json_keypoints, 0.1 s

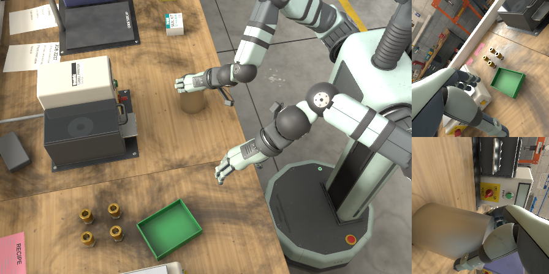R 548 -227 100, 0 -64 -77, 100 0 0, 76, tips 13 -5 105, 17 84 105, 3 84 105, -11 81 102. L 517 222 294, 0 0 -100, -100 0 0, 81, tips 13 10 103, 18 -89 104, 3 -89 105, -11 -90 102. Camera 698 665 1115, -12 -55 -82, -98 21 0
{"right": {"points": [548.1, -149.9, 191.7, 500.1, -226.9, 99.7, 595.8, -227.2, 99.9], "thumb": [12.9, -4.5, 104.8], "index": [17.5, 84.1, 105.1], "middle": [2.9, 83.5, 105.4], "ring": [-11.0, 81.2, 102.2]}, "left": {"points": [517.1, 222.1, 414.0, 466.5, 221.9, 294.1, 567.1, 222.1, 293.8], "thumb": [12.6, 10.3, 103.3], "index": [17.7, -89.0, 104.3], "middle": [3.4, -89.5, 105.3], "ring": [-10.6, -90.1, 102.1]}}

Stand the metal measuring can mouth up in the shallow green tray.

{"right": {"points": [548.6, -151.9, 194.1, 507.6, -227.8, 101.2, 588.9, -228.0, 101.1], "thumb": [12.8, 20.4, 106.5], "index": [16.8, 65.2, 107.1], "middle": [3.8, 73.9, 105.4], "ring": [-10.6, 74.8, 102.8]}, "left": {"points": [517.2, 222.0, 413.9, 466.7, 222.0, 294.0, 567.3, 222.2, 293.8]}}
